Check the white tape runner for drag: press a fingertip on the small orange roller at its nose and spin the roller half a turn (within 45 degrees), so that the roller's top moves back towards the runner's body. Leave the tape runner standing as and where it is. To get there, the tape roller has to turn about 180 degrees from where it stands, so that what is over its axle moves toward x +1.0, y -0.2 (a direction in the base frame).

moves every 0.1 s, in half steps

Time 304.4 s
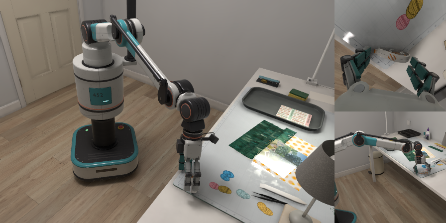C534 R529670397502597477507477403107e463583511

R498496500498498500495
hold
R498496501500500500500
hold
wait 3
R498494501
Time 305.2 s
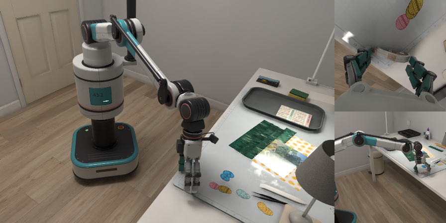C534 R529670396502597476508476403102e463583511

hold
hold
hold
R500496502500500500482
hold
hold
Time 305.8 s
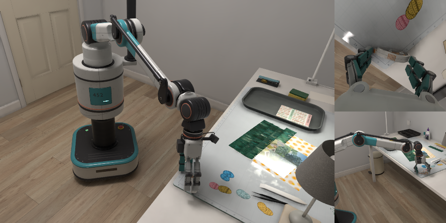C534 R529670396501597476508476403095e463583511

hold
hold
hold
R498506500
hold
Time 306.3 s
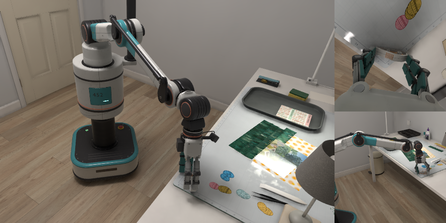C534 R529669396502597477508477403086e463584511

hold
R498506500498500500494
hold
hold
hold
R498506501
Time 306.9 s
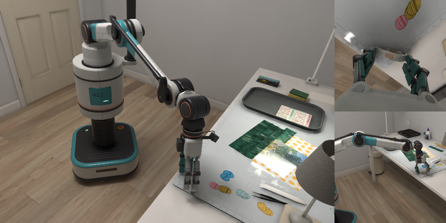C534 R529669396502597478508477403084e463584511

R498504500500500502500
R498500500
R499500498500500500500
R499498498500500500500
R499496498502500500500
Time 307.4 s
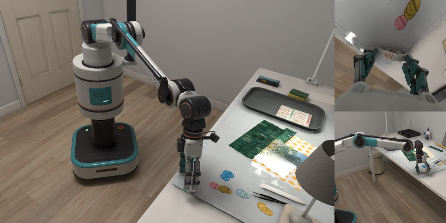C534 R529668396502598479508479403082e463587510

R497496497
R497496497
R498494500500502500500
R498496501
hold
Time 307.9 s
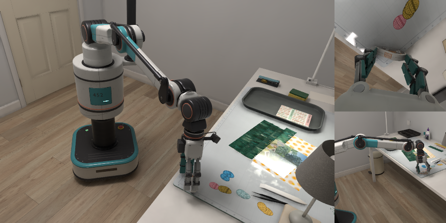C534 R529668395501598481508481402080e464589509

hold
R497480505500500500540
R498462510
R497440514
R496424516
